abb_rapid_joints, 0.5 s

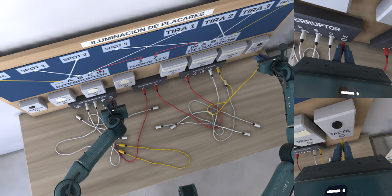R joints 89 54 -82 39 -81 52 -21, 676 -562 177, 70 3 -72, 3 -100 -1, 11. L joints 93 24 -111 78 -128 51 75, 674 128 67, 69 0 -72, 0 -100 -1, 11. Torso joints 349. Base. Camera 334 63 1269, 26 -8 -96, -27 -96 0
T_ROB_R: MoveAbsJ [89.3,54.3,-81.8,39.4,-81.0,52.5,-21.1], vmax, fine, tool0;
T_ROB_R: g_MoveTo 10.8;
T_ROB_L: MoveAbsJ [93.1,24.2,-111.4,78.1,-127.8,50.7,75.2], vmax, fine, tool0;
T_ROB_L: g_MoveTo 10.5;
Set_torso [348.9];
Set_base [0.0,0.0,0.0];

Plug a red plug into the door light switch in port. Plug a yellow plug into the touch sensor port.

T_ROB_R: MoveAbsJ [91.4,37.0,-78.0,7.6,-76.8,56.0,-38.4], vmax, fine, tool0;
T_ROB_R: g_MoveTo 0.0;
T_ROB_L: MoveAbsJ [91.8,21.2,-110.4,70.0,-123.5,48.3,69.4], vmax, fine, tool0;
T_ROB_L: g_MoveTo 0.5;
Set_base [-0.6,0.1,0.0];
